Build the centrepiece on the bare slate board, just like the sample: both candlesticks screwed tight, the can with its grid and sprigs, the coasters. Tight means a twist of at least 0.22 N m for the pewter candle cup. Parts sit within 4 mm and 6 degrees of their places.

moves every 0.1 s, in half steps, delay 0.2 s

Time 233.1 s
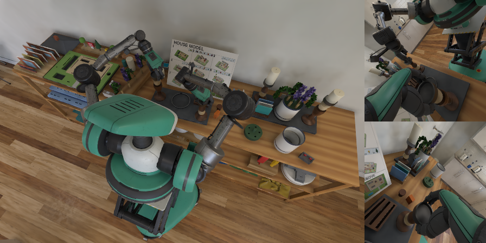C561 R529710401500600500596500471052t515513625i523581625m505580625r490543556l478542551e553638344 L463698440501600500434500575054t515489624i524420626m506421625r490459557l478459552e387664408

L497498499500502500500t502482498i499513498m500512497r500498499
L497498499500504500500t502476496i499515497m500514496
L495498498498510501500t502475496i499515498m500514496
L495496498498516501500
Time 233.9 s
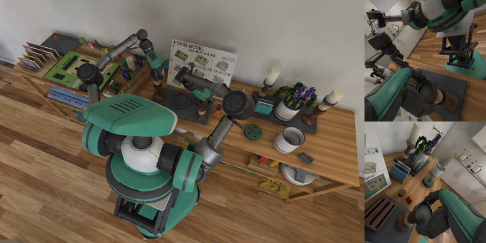C561 R529710401500600500596500471052t515513624i524581626m506581625r490543556l478542551e553638345 L463698440501600500444501583052t515488624i523420625m506421625r490457556l478458551e390665409

L496496500500522500500
L496496500501522502500
L496496500501522502500
L496496500501522502500
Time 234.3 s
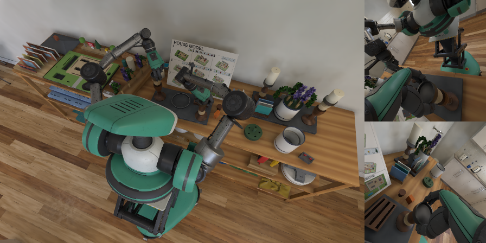C561 R529710401500600500596500471052t515514624i524581626m506581625r490543556l478542551e553638345 L463698440501600500458500591053t515488624i523420625m506421625r490457556l478458551e394664410

L496496500501522502500
L496498500498522501500
L496498500498522501500
L496496500501522502500
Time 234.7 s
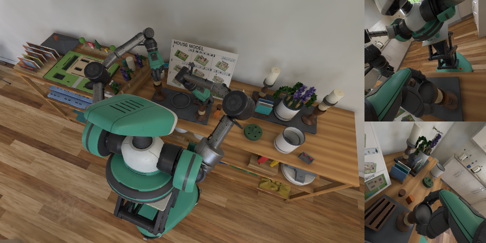C561 R529710401500600500596500471052t515513624i524581626m506581625r490543556l478542551e553638345 L463698440501600500473500596053t516488624i523420625m506421625r490457556l478458551e398664411

L496496500501522502500t500476496e517486497
L496496500501522502500e519476496
L496496500501522502500e519466494
Re502500499 L496498500501522502500e522462490
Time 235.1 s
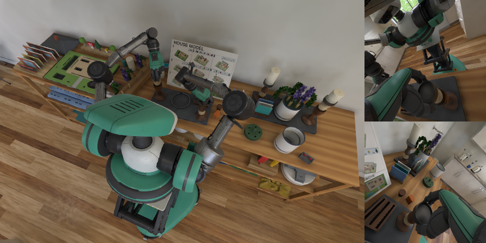C561 R529710401500600500596500471052t515514624i524581626m506581625r490543556l478542551e553638345 L463698440501600500488500599053t516488624i523420625m505422625r490457556l478458551e402664411

L496496500500518500500e519468494
hold
Lt498475496
hold
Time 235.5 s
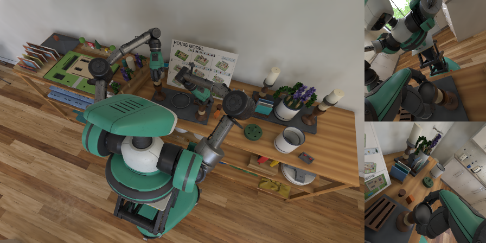C561 R529710401500600500596500471052t515514624i524581626m506581625r490543556l478542551e553638345 L463698439501600500501500600053t516488624i523420625m505422625r490457556l478458551e406657410

hold
L498500501500500500500
hold
hold
hold
